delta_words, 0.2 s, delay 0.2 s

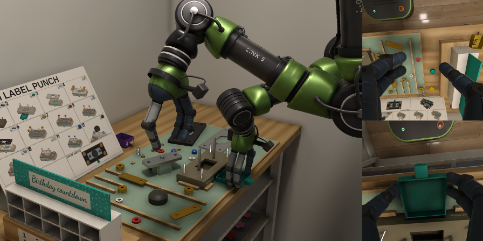R 179 600 1093, 0 100 0, -53 0 -85, 66, tips 0 -42 145, 12 42 146, -12 42 146. L -18 364 818, 0 100 0, -66 0 -75, 49, tips 0 34 145, 12 -33 147, -12 -33 147. Base. Camera 630, 1 37 93, 100 -2 0

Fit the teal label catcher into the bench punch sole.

R left 4 away 6 tipnear 1 tipleft 1 close 15t500517497i500485498m500485498 L right 0 tipaway 0 open 1t500500500i500500500m500500500 B500500500
